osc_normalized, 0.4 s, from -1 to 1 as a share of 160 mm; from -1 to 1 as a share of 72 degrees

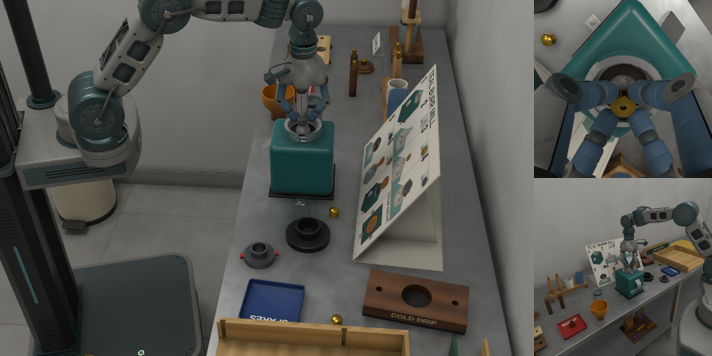R 564 -123 202, 0 0 -100, 27 96 0, 21, tips 0 -19 158, 20 0 158, 0 20 159, -20 0 158. Base. Camera 288 -1358 1057, 11 76 -64, 98 -18 -3

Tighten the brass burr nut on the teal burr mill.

[0.000, -0.001, -0.005, 0.000, 0.001, -0.090, 0.97, 0.000, 0.060, -0.035, -0.080, 0.000, -0.058, 0.000, -0.104, -0.059, 0.076, 0.000, -0.052, 0.000, 0.000, 0.000]
